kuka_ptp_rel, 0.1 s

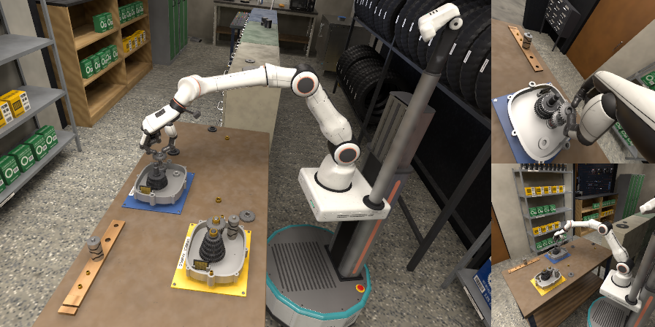R joints 8 34 71 12 48 -51, 824 -26 149, 4 1 -100, 96 29 4, 7, tips 24 44 156, 26 83 158, 9 64 90, -14 61 80, -31 59 72. Torso joints 461. Base. Camera 703 1017 839, -18 -80 -57, -98 15 10

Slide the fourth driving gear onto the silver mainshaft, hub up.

PTP_REL {A1 0.03, A2 0.37, A3 0.54, A4 0.76, A5 -0.96, A6 -0.38}
GRIP(0.0)
